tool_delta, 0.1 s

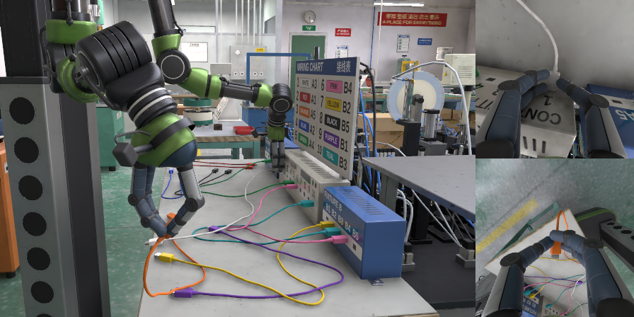R -97 210 519, -1 100 1, -93 -1 37, 1, tips 0 -10 143, 12 1 141, -12 16 147. L 130 322 1320, 2 99 -15, -13 15 98, 10, tips 0 11 144, 12 -16 147, -12 -18 145. Base. Camera 383, 0 22 98, 100 0 0

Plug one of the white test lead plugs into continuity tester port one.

R499498500500500500499t500515492i500496498m500480491 L500499499500499499490i500500500 B500500500
